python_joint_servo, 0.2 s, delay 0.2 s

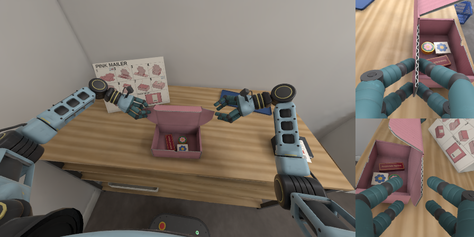R joints 38 17 -5 84 79 -99 14, 544 -113 1009, 5 86 -51, 97 8 23, 30, tips 19 -23 131, 19 23 131, -19 23 131, -19 -23 131. L joints 53 57 -54 80 124 -74 14, 531 218 966, 6 -81 -58, -100 -9 1, 0, tips 19 7 130, 19 -5 130, -19 -7 129, -19 6 129. Torso joints 697. Base. Head 8 48. Camera 133 12 1395, 66 9 -75, 14 -99 0
right.servo_j([0.655, 0.291, -0.092, 1.462, 1.380, -1.734, 0.241])
right.gripper.move(0.030)
right.move_thumb(0.019, -0.023, 0.131)
right.move_index(0.019, 0.023, 0.131)
right.move_middle(-0.019, 0.023, 0.131)
right.move_ring(-0.019, -0.023, 0.131)
left.servo_j([0.932, 1.003, -0.935, 1.393, 2.157, -1.287, 0.240])
left.gripper.move(0.000)
left.move_thumb(0.019, 0.007, 0.130)
left.move_index(0.019, -0.005, 0.130)
left.move_middle(-0.019, -0.007, 0.129)
left.move_ring(-0.019, 0.006, 0.129)
torso.move(0.697)
base.move(0.000, 0.000, 0.000)
head.move(0.139, 0.837)

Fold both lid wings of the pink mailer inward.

right.servo_j([0.740, 0.334, -0.183, 1.339, 1.398, -1.776, 0.421])
right.move_thumb(0.019, -0.023, 0.130)
right.move_index(0.019, 0.024, 0.131)
right.move_ring(-0.019, -0.024, 0.131)
left.servo_j([0.930, 1.004, -0.934, 1.392, 2.159, -1.287, 0.238])
left.move_thumb(0.019, -0.018, 0.114)
left.move_index(0.019, 0.031, 0.101)
left.move_middle(-0.019, 0.027, 0.103)
left.move_ring(-0.019, -0.028, 0.102)
